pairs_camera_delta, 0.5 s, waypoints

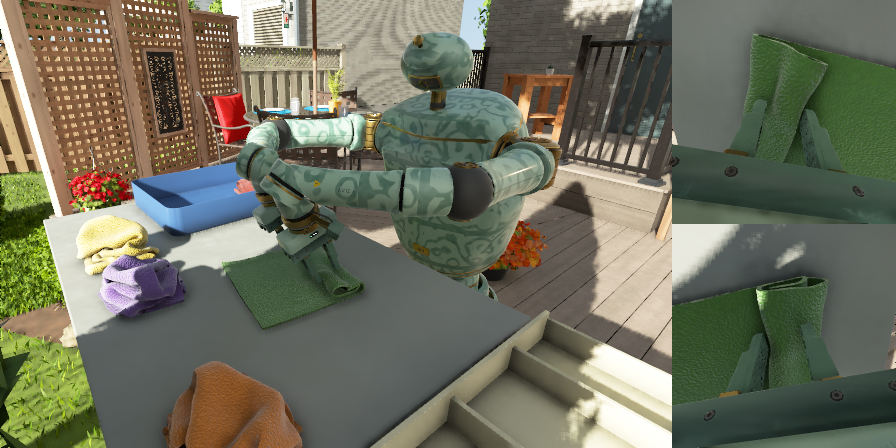R -88 43 902, 35 79 50, 73 -56 38, 36. L -22 92 781, 29 77 57, -79 53 -31, 36. Base. Camera 1232, 1 -92 -39

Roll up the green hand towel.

R: position x=-4 y=-15 z=-9 rotation rx=-5.9 ry=-3.0 rz=+8.6 grip=+4 | L: position x=-5 y=-14 z=-9 rotation rx=-5.8 ry=-4.0 rz=+8.0 grip=+4 | base forward=+0 left=+0 turn_left=+0.0
